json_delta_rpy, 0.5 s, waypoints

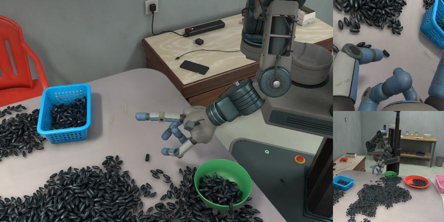R 404 380 784, 71 22 -67, 30 -95 0, 34, tips 0 -26 157, 124 0 138, 0 26 158, 23 0 98. Camera 207 971 1488, 23 -69 -68, -95 -32 0

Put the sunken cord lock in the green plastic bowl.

{"arm": {"position": {"x": 1.3, "y": 6.1, "z": -37.8}, "rotation": {"roll": -0.9, "pitch": 2.1, "yaw": -4.6}, "index": {"index_x": 0.2, "index_y": 0.0, "index_z": -0.2}, "middle": {"middle_x": 0.0, "middle_y": 0.1, "middle_z": 0.0}, "ring": {"ring_x": -0.1, "ring_y": 0.0, "ring_z": 0.0}}}
